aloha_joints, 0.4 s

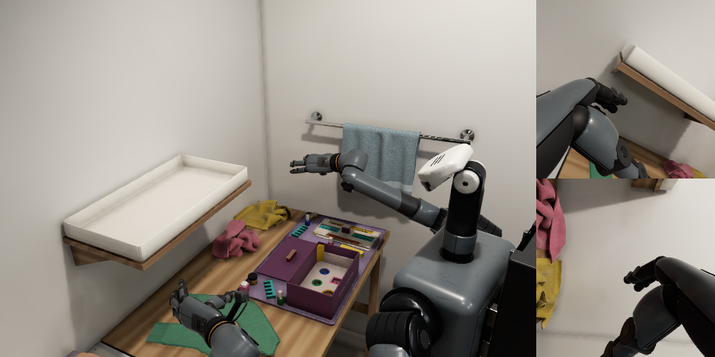R joints 31 54 -12 106 29 -50 -24, 717 -351 277, 72 -46 -53, 65 72 25, 96, tips 17 -13 122, 29 106 123, 6 107 125, -13 40 67. L joints -28 48 46 124 -83 43 -133, 457 359 311, 58 -77 -28, -81 -57 -10, 96, tips 17 13 122, 29 -106 123, 6 -107 125, -18 -107 121. Torso joints 557. Base. Camera -204 837 974, 62 -65 -43, -74 -67 -4
[-0.491, 0.842, 0.803, 2.162, -1.445, 0.751, -2.321, 1.00, 0.017, 0.013, 0.122, 0.029, -0.106, 0.123, 0.006, -0.107, 0.125, -0.018, -0.107, 0.121, 0.534, 0.943, -0.209, 1.852, 0.506, -0.878, -0.421, 1.00, 0.017, -0.013, 0.122, 0.029, 0.106, 0.123, 0.006, 0.107, 0.125, -0.013, 0.040, 0.067, 0.557, 0.000, 0.000, 0.000]

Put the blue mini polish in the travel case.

[-0.492, 0.839, 0.801, 2.162, -1.444, 0.751, -2.326, 1.00, 0.017, 0.013, 0.122, 0.029, -0.106, 0.124, 0.006, -0.107, 0.125, -0.018, -0.107, 0.121, 0.659, 0.937, -0.295, 1.785, 0.791, -1.175, -0.370, 1.00, 0.017, -0.013, 0.122, 0.029, 0.106, 0.124, 0.006, 0.107, 0.125, -0.013, 0.040, 0.067, 0.559, 0.000, 0.000, 0.000]
